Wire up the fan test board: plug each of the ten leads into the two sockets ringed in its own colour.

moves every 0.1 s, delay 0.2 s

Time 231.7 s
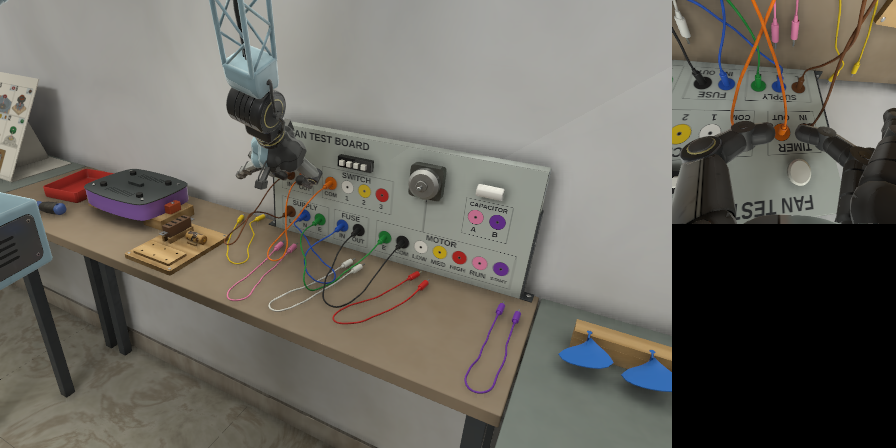C527 R478607513518578560408492539023t500477658i530624657m500523660r470622660e455450418

R500483456482494498500
R500489457486492500500
R498496461491490502500
R497501466494489503500
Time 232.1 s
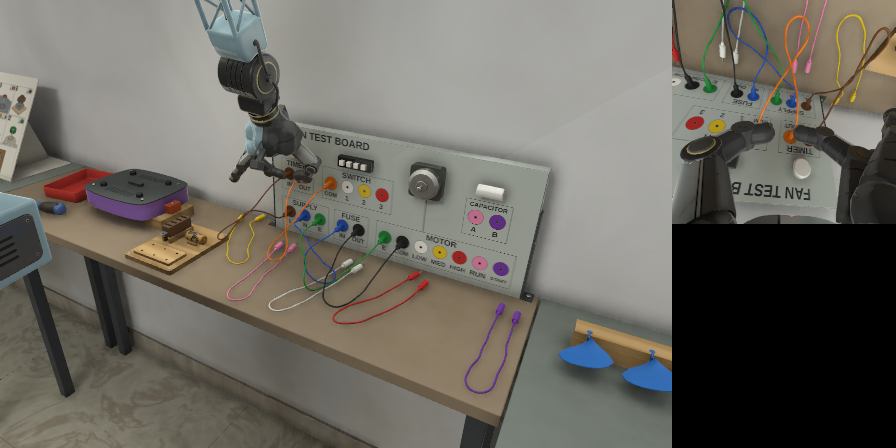C527 R478599497520589542406505534022t500476658i530624657m500522660r470625657e438437417

R497506470496487504500
R497508473496486504500
R497512474496485504500e535510469
R497514475496483504500e535513472
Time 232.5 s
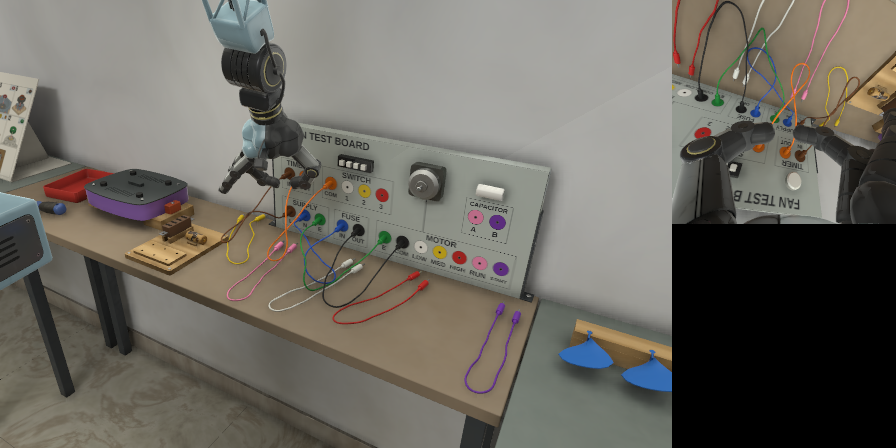C527 R477599483511593535402505518022t500476658i530625657m500522660r470625657e445434405

R497517476496482504500e535517475
R498519477496482503500e533519479
R498521479496482503500e529520485
R498522481496482502500e526520490
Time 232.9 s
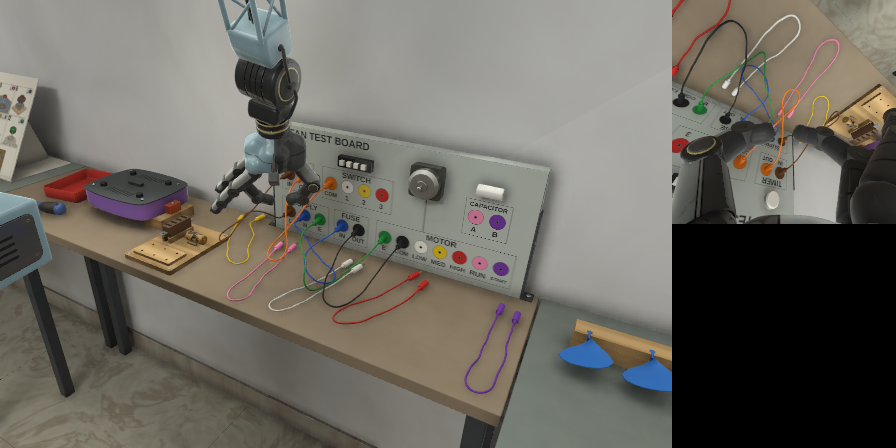C527 R475604473499595531400501495022t500476658i530625657m500522660r470625657e459439394

R499523482495481501500
R499523483495481501500
R499522483496482500500
R498523483496482500500
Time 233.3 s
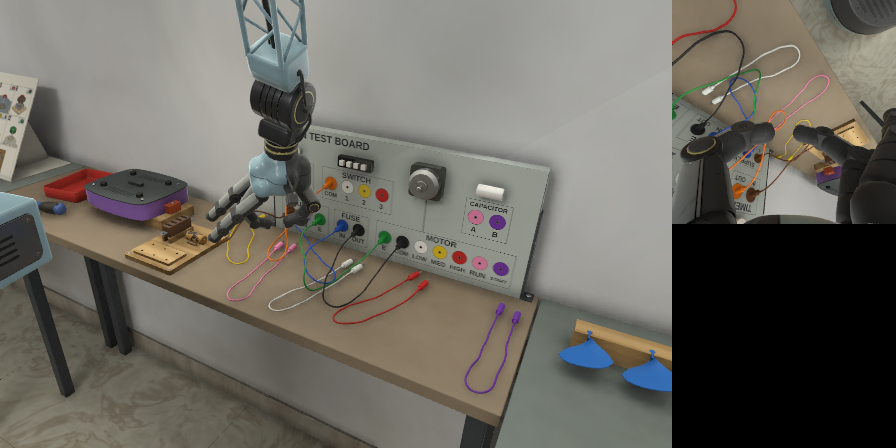C527 R474613464489597524405497469022t500476658i530625657m500522660r470625657e470447390

R498523483495482499500
R499523484495482499500
R499523484496481499500
R498523483496481499500
